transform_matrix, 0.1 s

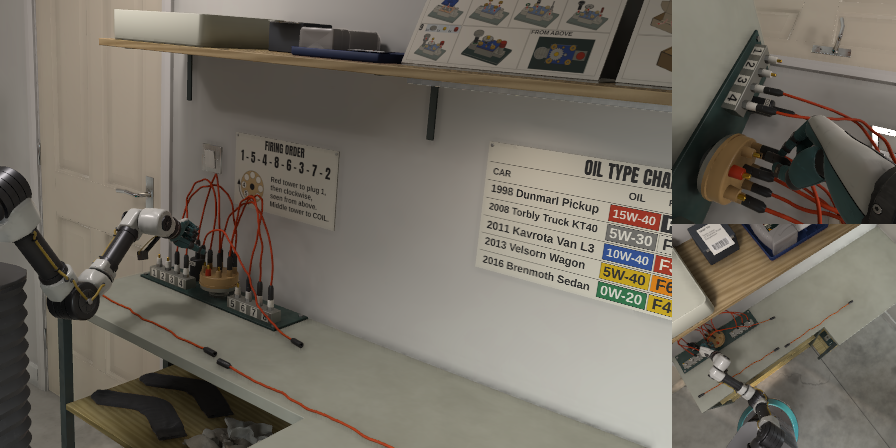R 634 -329 949, 61 -58 -55, 69 73 0, 3, tips 16 34 124, 16 58 126, 7 45 63, -10 43 56, -22 42 51. Base. Camera -1206 -1438 1595, 91 34 -25, 36 -93 6
matrix: -0.396 0.687 0.609 0.634 0.375 0.726 -0.576 -0.329 -0.838 0.000 -0.546 0.949; gripper: 0.003; thumb: 0.016 0.034 0.124; index: 0.016 0.058 0.126; middle: 0.007 0.045 0.063; ring: -0.010 0.043 0.056; little: -0.022 0.042 0.051
base: 0.000 0.000 0.000

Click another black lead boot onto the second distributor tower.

matrix: -0.396 0.687 0.610 0.637 0.376 0.727 -0.575 -0.332 -0.838 0.002 -0.546 0.947; gripper: 0.000; thumb: 0.017 0.054 0.117; index: 0.019 0.037 0.118; middle: 0.007 0.045 0.062; little: -0.022 0.042 0.050
